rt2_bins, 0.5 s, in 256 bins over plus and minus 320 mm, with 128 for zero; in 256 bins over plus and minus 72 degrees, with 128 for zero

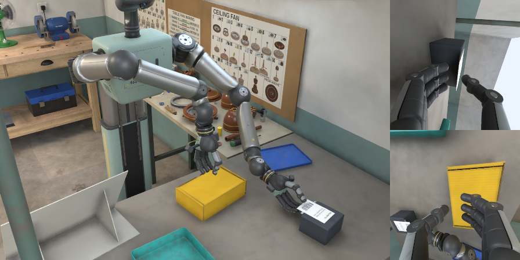R 566 23 986, 21 1 -98, -97 -10 -21, 23, tips 0 -21 145, 23 20 146, 0 19 147, -23 20 146. L 819 262 871, 98 1 -18, 18 2 98, 25, tips 0 22 145, 23 -21 146, 0 -21 146, -23 -21 146. Base. Camera 1515 -747 1834, -70 52 -48, 59 80 0

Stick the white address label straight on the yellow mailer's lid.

0 128 128 128 128 128 128 208 128 128 128 128 128 128 128 128 128 128 128 128 134 128 128 128 128 128 203 128 128 128 128 128 128 128 128 128 128 128 128 128 128 128
